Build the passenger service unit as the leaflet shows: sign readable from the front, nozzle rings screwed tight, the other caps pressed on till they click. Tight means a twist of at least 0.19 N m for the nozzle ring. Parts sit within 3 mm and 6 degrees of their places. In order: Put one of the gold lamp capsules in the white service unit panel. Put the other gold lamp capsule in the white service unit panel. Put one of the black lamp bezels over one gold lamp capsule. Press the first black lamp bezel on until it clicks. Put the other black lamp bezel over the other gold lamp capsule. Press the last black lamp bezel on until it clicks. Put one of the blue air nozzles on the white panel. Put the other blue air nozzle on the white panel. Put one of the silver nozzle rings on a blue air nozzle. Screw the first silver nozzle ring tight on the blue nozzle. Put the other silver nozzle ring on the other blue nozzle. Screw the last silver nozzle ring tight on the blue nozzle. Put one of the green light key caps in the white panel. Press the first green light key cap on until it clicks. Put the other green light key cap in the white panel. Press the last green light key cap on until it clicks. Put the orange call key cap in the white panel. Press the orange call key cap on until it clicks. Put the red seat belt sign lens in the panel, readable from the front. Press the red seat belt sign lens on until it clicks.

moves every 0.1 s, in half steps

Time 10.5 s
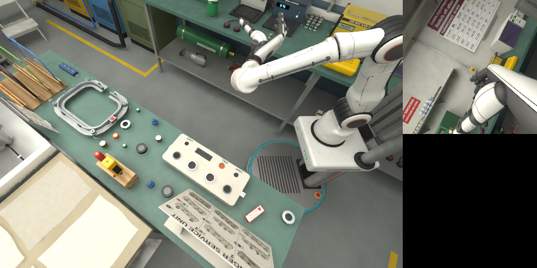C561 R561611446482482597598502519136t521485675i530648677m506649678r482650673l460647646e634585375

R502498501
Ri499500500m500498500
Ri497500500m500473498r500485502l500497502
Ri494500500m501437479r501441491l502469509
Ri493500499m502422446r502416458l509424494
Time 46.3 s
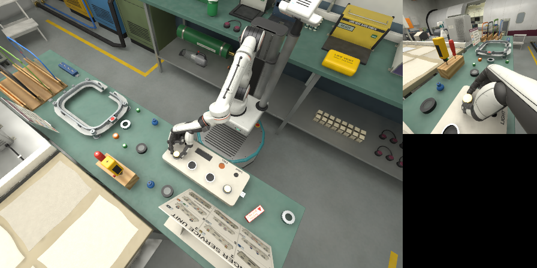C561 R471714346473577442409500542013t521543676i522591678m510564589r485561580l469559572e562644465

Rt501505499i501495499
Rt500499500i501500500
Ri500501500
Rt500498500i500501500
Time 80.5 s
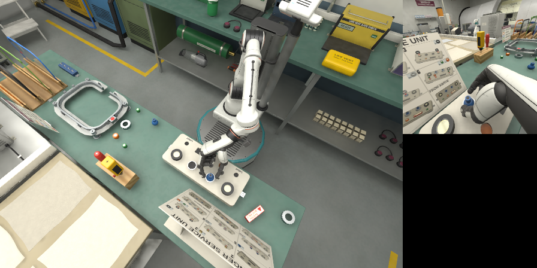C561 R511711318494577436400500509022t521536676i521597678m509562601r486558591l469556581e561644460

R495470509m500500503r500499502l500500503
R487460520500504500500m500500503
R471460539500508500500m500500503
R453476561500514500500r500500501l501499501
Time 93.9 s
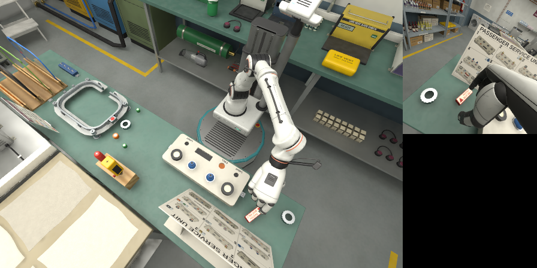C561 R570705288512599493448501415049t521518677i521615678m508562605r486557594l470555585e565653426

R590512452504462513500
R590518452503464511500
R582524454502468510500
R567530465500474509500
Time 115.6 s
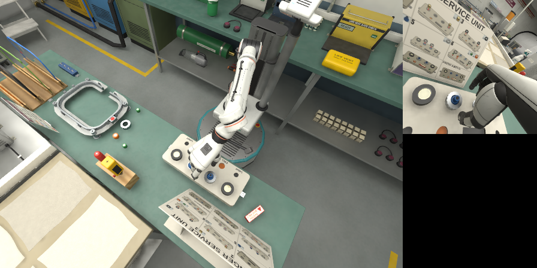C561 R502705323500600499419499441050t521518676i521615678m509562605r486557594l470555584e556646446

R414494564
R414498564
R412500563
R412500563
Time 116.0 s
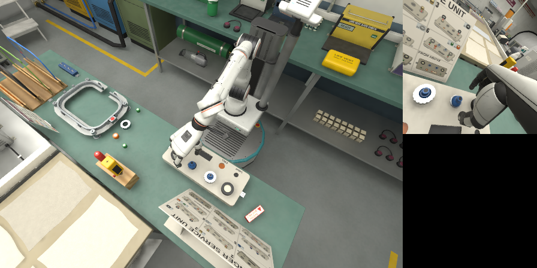C561 R483705336501600499420500440050t521518676i521615678m509562605r486557594l470555584e555645452

R414500564502500501500
R414502564
R414502564501500503500
R412502563501498503500
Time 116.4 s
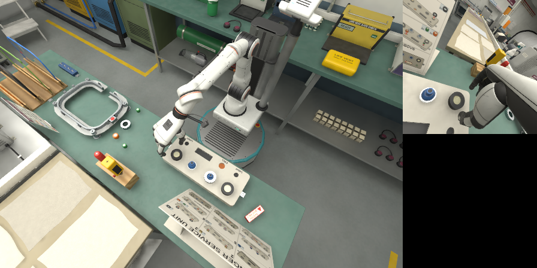C561 R464706350501600499421500439050t521518676i521615678m509562605r486557594l470555584e553645454

R414500564
R415502562
R415500562
R415500562501500503500
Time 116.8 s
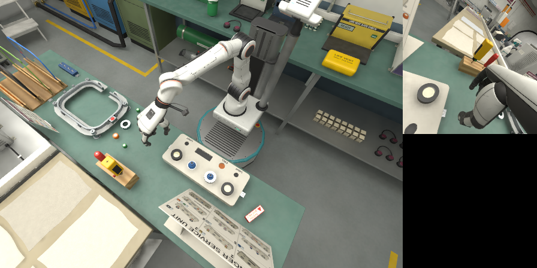C561 R445706364501600500421500438050t521518676i521615678m509562605r486557594l470555584e548646453

R415502562
R415502562
R415502562
R416502563502498501500
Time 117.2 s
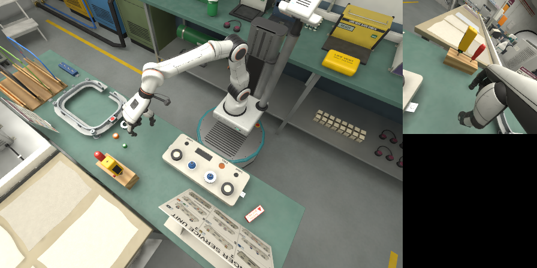C561 R426707377500600500422500438050t521518676i521615678m509562605r486557594l470555584e538648452

R416502563
R414506564
R415510560499500502500
R422516557
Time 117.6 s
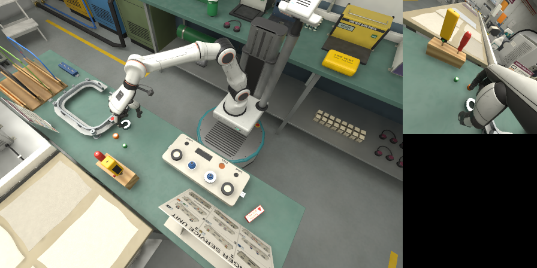C561 R407708390501600500422501437050t521518676i521615678m509562605r486557594l470555584e525653451

R435522548
R455526535
R477524519
R491518509501500503500
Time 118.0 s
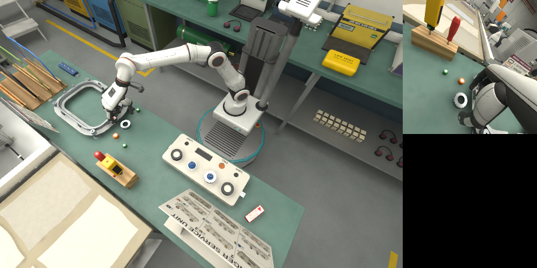C561 R396714398501600500422501437050t521518676i521615678m509562605r486557594l470555584e517657452

hold
hold
hold
hold
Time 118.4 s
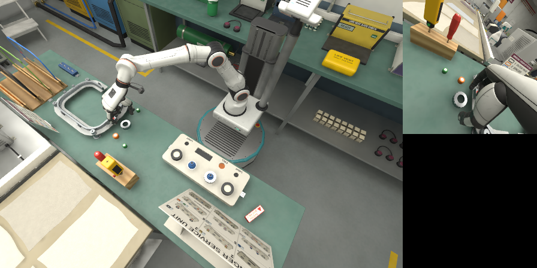C561 R395715399500600500423500437050t521518676i521615678m509562605r486557594l470555584e517657452

hold
R503498499
hold
R504498500
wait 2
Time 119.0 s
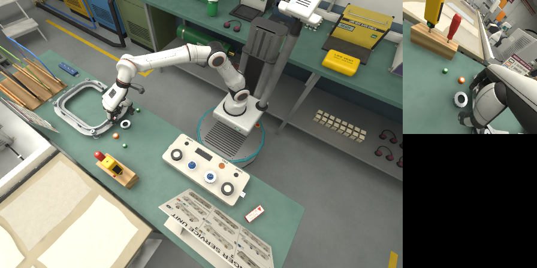C561 R396715398500600500422500437050t521518676i521615678m509562605r486557594l470555584e517657452

R498514495
R497530489
R497542489
R497540492
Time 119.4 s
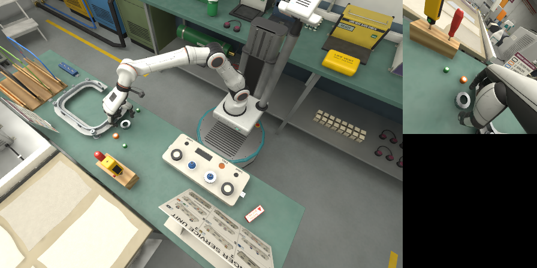C561 R395720397500600500423500437050t521518676i521615678m509562605r486557594l470555584e516658451

R498534495
R501522498
R502508501
hold
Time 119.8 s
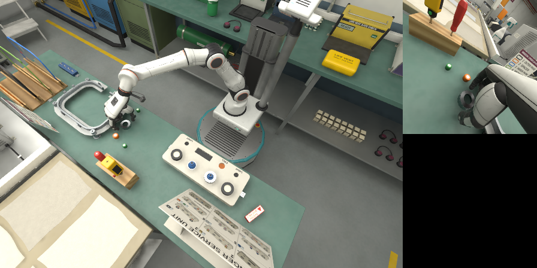C561 R394727396500600500423500437050t521518676i521615678m509562605r486557594l470555584e515658451

hold
R504496502500498500500
hold
R502498501t500506500i500494500
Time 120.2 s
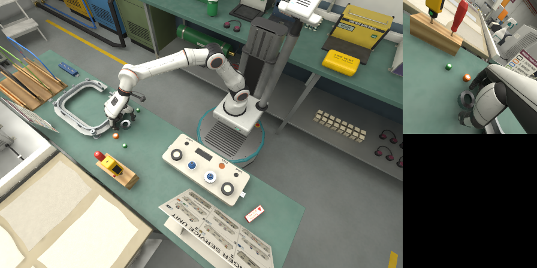C561 R394727396500600500423500436050t521518676i521615678m509562605r486557594l470555584e515658451

Rt500512500i500489500
R502498501t500512500i500488500
Rt500511500i500489500
Rt500501500i500497500
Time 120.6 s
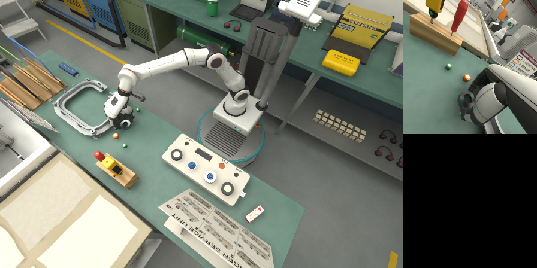C561 R394727396500600500423500436032t521530676i521603678m509562605r486557594l470555584e515658451

Rt501506499i501492499m500500497r500500497l500501498
Rt501512498i502486497m500499495r500500496l501500496
Rt501516497i502484496r500500496l501501496
R502492501t501518497i502483497m500500495r500500496l501501496
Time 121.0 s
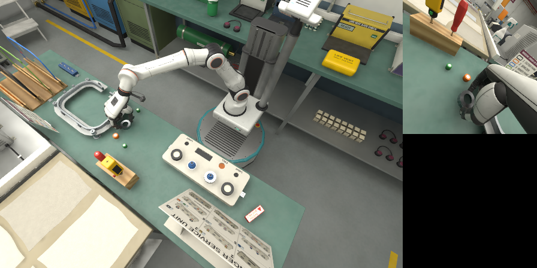C561 R394727396500600500423500436029t521530676i522600678m509561601r486557590l470556581e515658451

R504482500m500500495r500500496l501501496
R517472493r500501496
R535464480499496502500m500500496r500501496l500501497
R554462465500494500500m500500496r500501496l500501497
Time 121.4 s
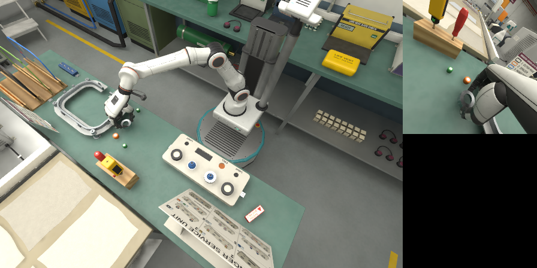C561 R396723395500600500423500436029t521531676i522601678m509561596r486558586l470557577e518656451

R571462453500492500500
R581468447500490500500i502483496m500501496r499501496l500501497
R586470445500488500500
R585474447501488498500
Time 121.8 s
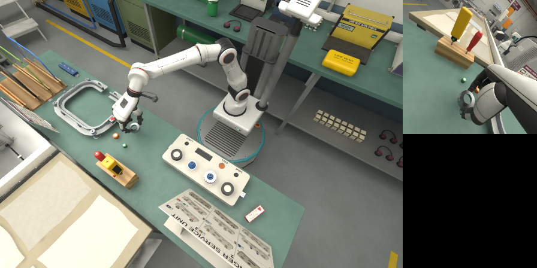C561 R412716384499600500428499431029t521531676i522601678m509562591r486558581l469558573e530651451

R586474445501488498500m500502498r500502499l500501499
R584476446499488497500
R584476446499488497500
R584476446499488497500
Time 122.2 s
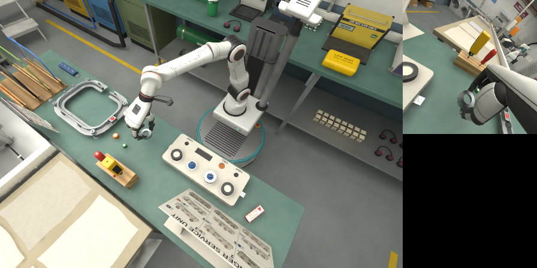C561 R430711372499600500434500425030t521531677i522600678m509564589r486560580l469559572e539648451

R584476446498488499500
R585476444498488499500
R584476446501488498500
R584476446501488498500
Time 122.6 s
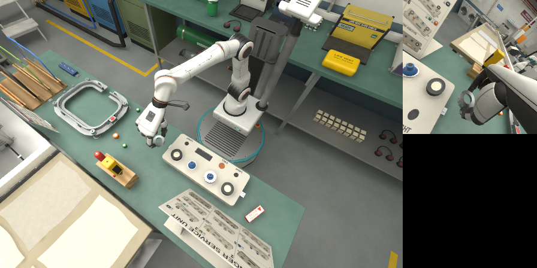C561 R451705358499600501442500418030t521531677i522600678m509564589r486560580l469559572e547646453

R584476446498488499500
R585476444499488497500
R584478446499488497500
R585482444498488499500
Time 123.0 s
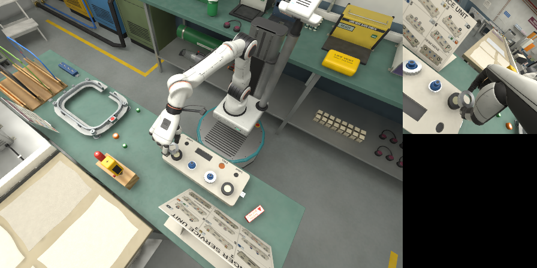C561 R469701346500600501450500414030t521531677i522600678m509564589r486560580l469559572e551645453

R586484445498490499500
R579492451499490497500
R566504459499492497500
R546516472498494499500
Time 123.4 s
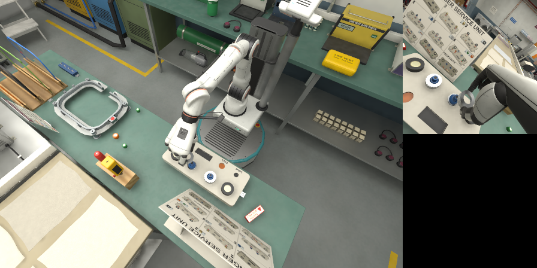C561 R486700334500600501456501410030t521531677i522600678m509564589r486560580l469559572e553645452

R526522484
R509516496
hold
hold
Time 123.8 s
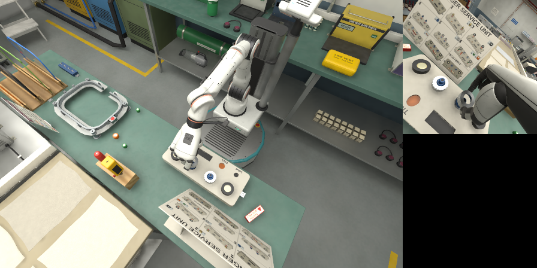C561 R490703332500600500457500410030t521531677i522600678m509564589r486560580l469559572e554645452

R498498504
R499500502
hold
R498500499
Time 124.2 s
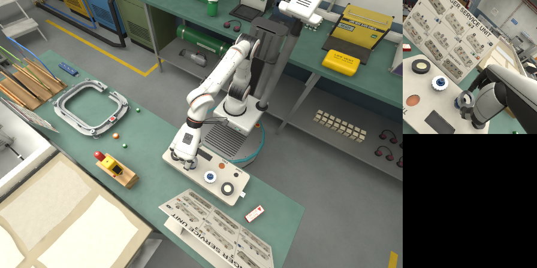C561 R489703332500600500457500410030t521531677i522600678m509564589r486560580l469559572e554645452

R497508501
R499520502
R499526502
R499528502
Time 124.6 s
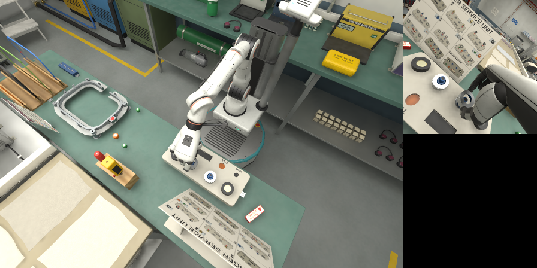C561 R489707332500600500457500410030t521531677i522600678m509564589r486560580l469559572e553645451

R501526503500504500500
R502520501498510499500
R502512501498518499500
R500508504500528500500
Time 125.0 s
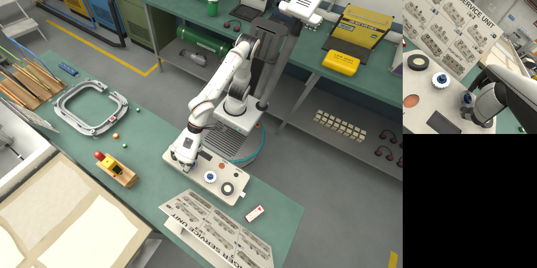C561 R489712332501600500450500413030t521531677i522600678m509564589r486560580l469559572e554645452

R501504503500534500500t502518496r499501499
R501502503500536500500
R501502503502536501500
R501502503502536501500
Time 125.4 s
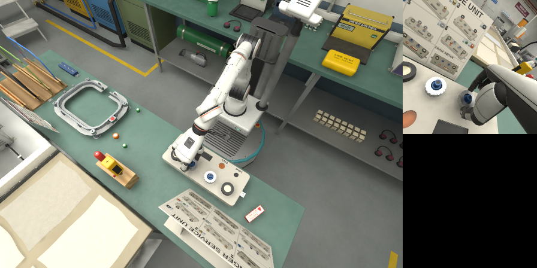C561 R489713332501600500429500429030t521531676i522601678m509564589r485561579l469559572e555645452

R502502501502536501500
R501502503502536501500
R501502503500528500500t503517497
hold
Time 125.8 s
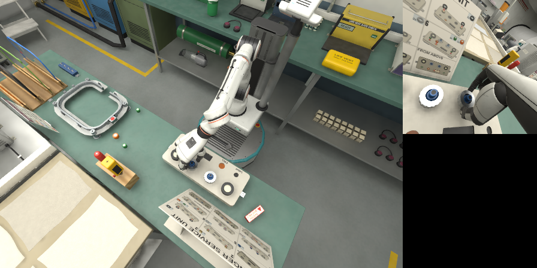C561 R489713332500600499414500450030t521531676i522601678m509564589r485561579l469559572e555646449

R500502500502502501500
hold
hold
R499498502500500500500
hold
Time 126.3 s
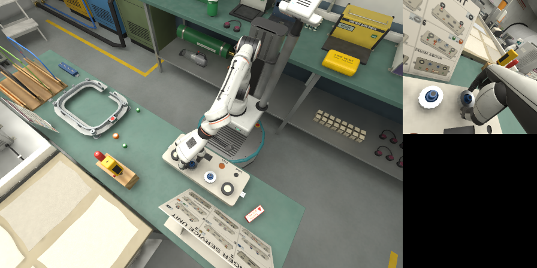C561 R489713332500600500413500451030t521531676i522601678m509564589r485561579l469559572e555646448

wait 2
Rt502510498i501490498
Rt500502500i500498500
Rt500499500i500501500
Rt500499500i500502500
Rt500498500i500502500
Rt500498500i500502500r501500500l499500500
Rt500494500i500506500m500499505r501498503l500498503
Rt500495500m500498510r501499505l500499505
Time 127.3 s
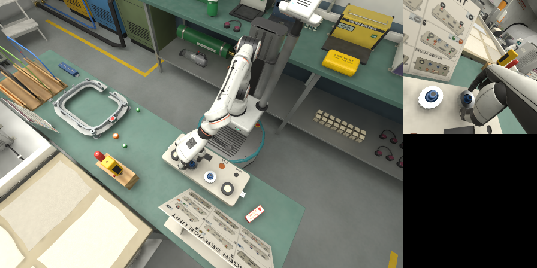C561 R489713332500600500413500451037t521527677i522605678m509564590r486560580l468559573e555646448

Rt500497500m500497511r501496507l501497508
Rm499499510r499498509l501499505
R504500497m499500506l501500504
R513500484m500501504r499501505l501500502
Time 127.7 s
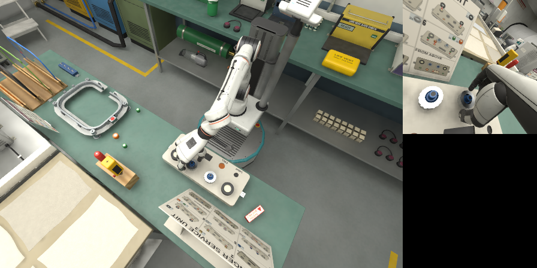C561 R489713332500600500413500451040t521523677i522609678m509561602r486557589l469557580e555646448

R524500479m500500502r500500503l501500502
R543498490500498500500r500500503l500500502
R539498507500496500500m500500501l500500502
R503498517500496500500l500499502
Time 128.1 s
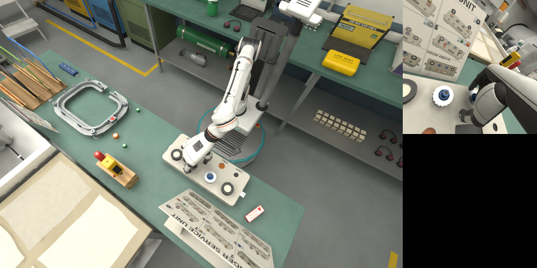C561 R496713329499600500414499450042t521524677i522612678m509562605r486557594l469557583e556646448

R472500524501496498500l501499501
R464500535501496498500i499495499l501499501
R475498545500496500500
R488498550i499494499
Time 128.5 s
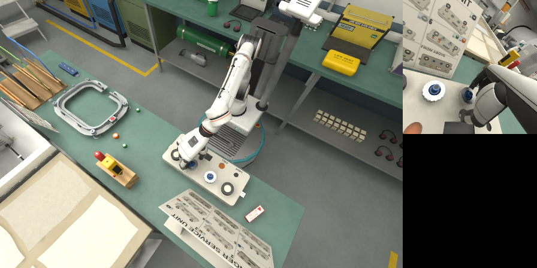C561 R491713335500600500416500446043t521524676i521613678m509562605r486557594l470556584e556645452

R484498537500498500500i499493500
R452498493500496500500i500493500
R440500463500496500500
R482502464500496500500i500501500
